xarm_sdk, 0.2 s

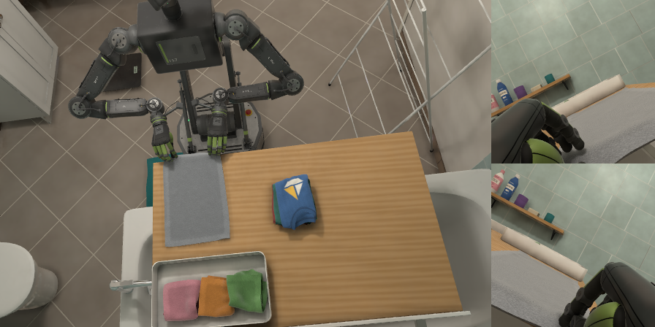R 436 -96 863, 68 23 -70, 72 0 70, 0, tips 11 51 117, 21 43 123, 4 65 124, -13 54 121, -29 55 109. L 431 58 863, 68 -23 -70, -72 -1 -69, 16, tips 15 -33 125, 22 -61 126, 4 -67 125, -13 -65 122, -29 -63 110. Base. Camera 1077 297 2248, -38 -7 -92, 8 99 -11
right.set_servo_cartesian([435.8, -96.4, 863.2, 135.0, -9.2, 99.5])
right.set_gripper_position(0)
right.move_thumb(10.9, 51.1, 117.4)
right.move_index(20.6, 43.2, 122.7)
right.move_middle(3.6, 64.9, 123.6)
right.move_ring(-12.7, 54.0, 121.1)
right.move_little(-28.6, 55.1, 109.5)
left.set_servo_cartesian([431.0, 58.4, 862.7, -135.2, -10.2, -98.9])
left.set_gripper_position(142)
left.move_thumb(14.8, -33.1, 125.3)
left.move_index(21.7, -60.8, 126.1)
left.move_middle(4.0, -67.5, 125.3)
left.move_ring(-12.9, -64.8, 121.7)
left.move_little(-28.5, -62.6, 110.4)
base.move(0.0, 0.0, 0.0)

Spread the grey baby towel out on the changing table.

right.set_servo_cartesian([434.8, -96.5, 862.7, 132.8, -8.8, 99.8])
right.set_gripper_position(334)
right.move_thumb(13.0, 17.1, 124.4)
right.move_index(21.6, 74.2, 126.7)
right.move_middle(3.7, 75.9, 125.6)
right.move_ring(-11.7, 71.0, 121.1)
right.move_little(-27.6, 77.1, 109.5)
left.set_servo_cartesian([430.0, 58.3, 862.2, -133.0, -10.0, -99.3])
left.set_gripper_position(391)
left.move_thumb(15.3, -17.7, 124.1)
left.move_index(22.0, -75.3, 125.3)
left.move_middle(4.0, -76.7, 125.5)
left.move_ring(-11.9, -80.8, 120.7)
left.move_little(-27.8, -76.0, 110.0)
base.move(0.1, 0.1, 0.0)
